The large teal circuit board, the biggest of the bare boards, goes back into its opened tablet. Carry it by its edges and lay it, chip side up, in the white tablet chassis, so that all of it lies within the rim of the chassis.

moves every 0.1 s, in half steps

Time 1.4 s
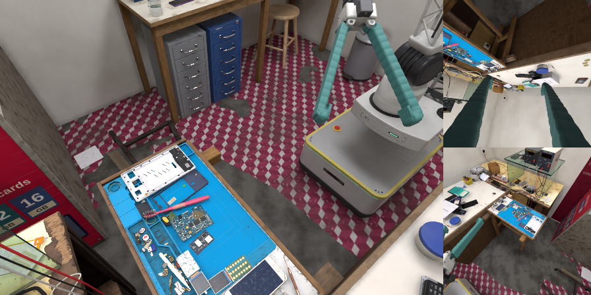C549 R580612364495546412600503496190e679482492

R500500500500500500460
R494502499501500503460
R486504496503498507460
R470508491508494514500
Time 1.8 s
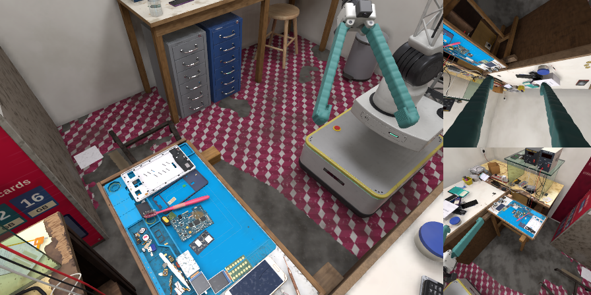C549 R578613364494548412600506497179e678482491

R454514486513490524460
R443516482515488530460
R439516481516486531460
R434518481516486531460
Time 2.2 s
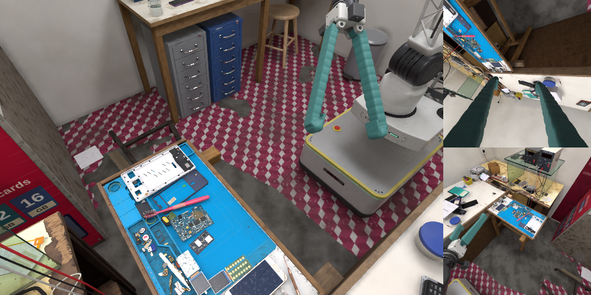C549 R566616360492555417596527509143e671483488

R436516482516486531460
R437518480516486531460
R437516480518486532460
R436516482518484532460
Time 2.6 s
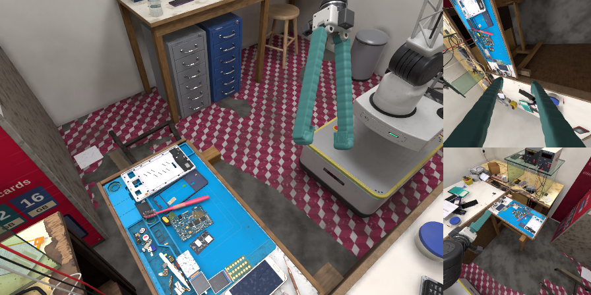C549 R552620355489563423586545525107e663485483

R439516481517482529460
R436518482517482529467
R437518480517482529500
R437516480518482528500
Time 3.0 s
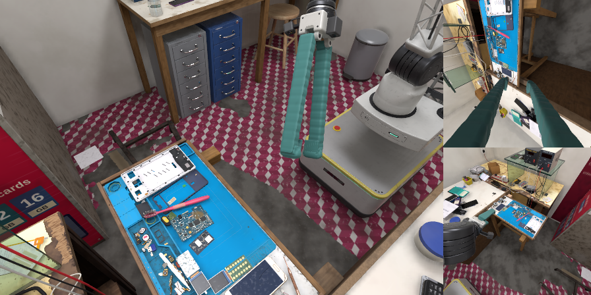C549 R539624351486570430570557544071e655487477

R437518480518482528500
R434516481517482527500
R437516480518480525500
R437516480519478526500
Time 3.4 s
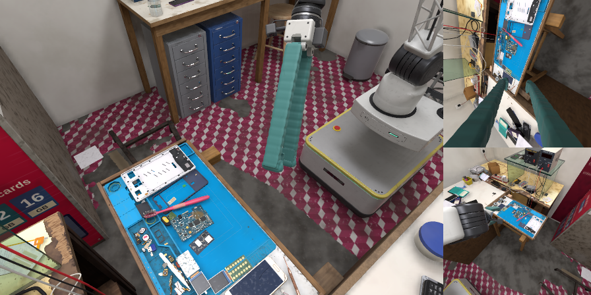C549 R525628347483577438551561561070e645491470

R437516480519478526500
R436518482519478523500
R437518480519478523500
R437518480519478523500
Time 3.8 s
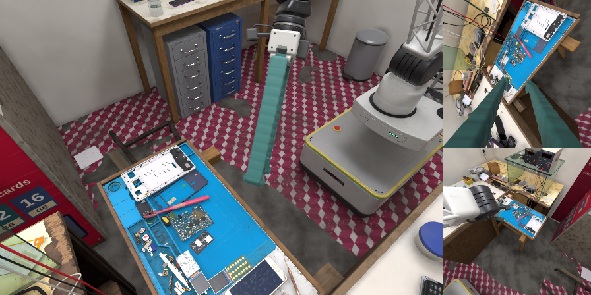C549 R512631342481582446528557577070e636496462

R437518480520476524500
R436520482521476522500
R439520481521476520500
R439520481521476520500
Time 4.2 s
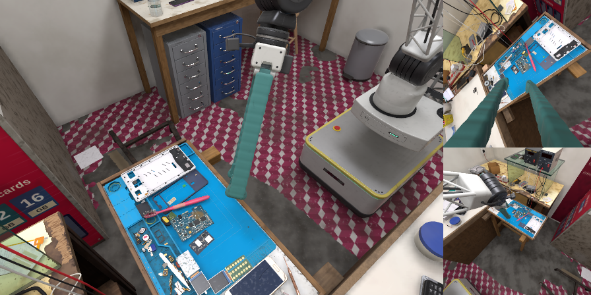C549 R499636338478587456505546588070e626503453

R436522482521474520500
R439522481520474517500
R437524480520474517500
R440524480522472518500
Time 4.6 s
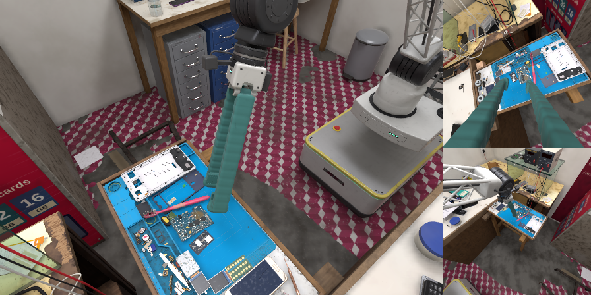C549 R485640334476590465481531593070e615511443

R440526482523472516500
R439530484521474515500
R440532482522474514500
R447534484522472514500
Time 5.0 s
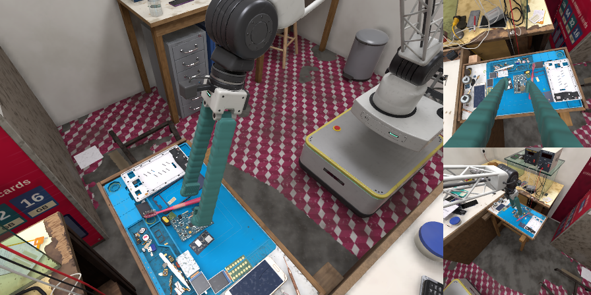C549 R473647330474593475460513591070e604523432

R453542485520472512500
R464536490517478510500
R476528493512486507500
R488514497506492506500
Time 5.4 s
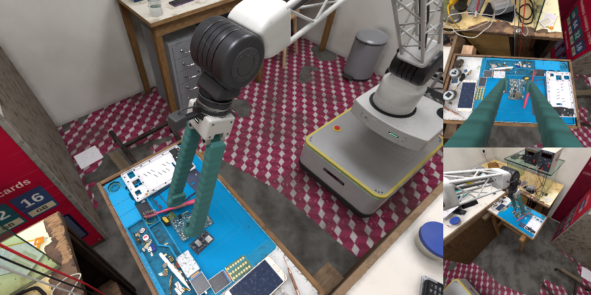C549 R466654328472594481446501584070e597532424

hold
R500498500
hold
hold
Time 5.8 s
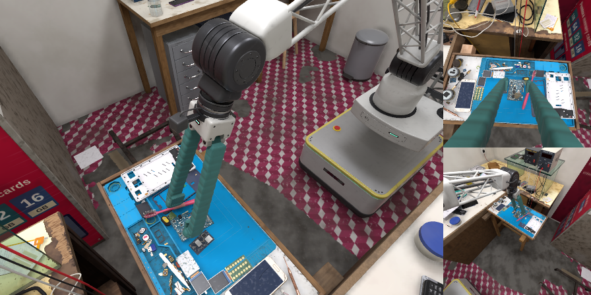C549 R466654328471594481446500584070e598532424

R495508497504502493500
R492516493510504487500
R489528491513504482500
R491522492513504482500
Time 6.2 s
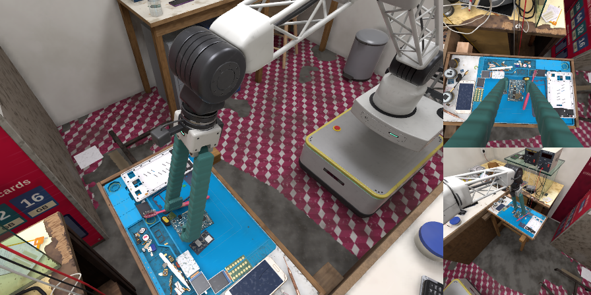C549 R464657327480597489448499585070e590543417

R490526494511504481500
R494528494507502488500
R495532497
R497522498501500498500
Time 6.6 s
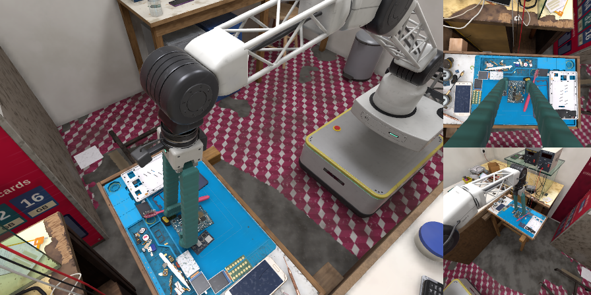C549 R463663326487599493449499586070e580559410

R498518499
R500512500
R502508501
R500508500
